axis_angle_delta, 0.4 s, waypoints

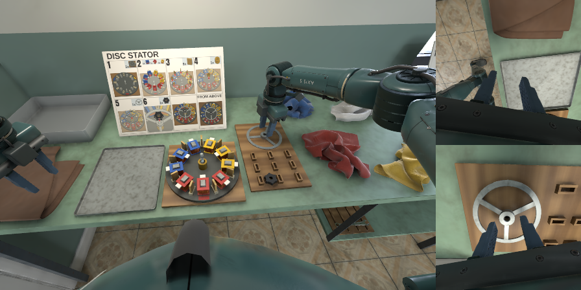R 608 -239 52, 0 1 -100, -97 -24 0, 41. L 393 364 148, 1 0 -100, 93 -37 1, 41. Base. Camera 109 -8 509, 69 -7 -72, -11 -99 0

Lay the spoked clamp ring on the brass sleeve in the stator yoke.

right position: 0.3 -0.2 -2.4; rotation: -0.20 0.14 -0.97 1.0
left position: 0.0 0.0 0.0
base: 0.0 0.0 0.0
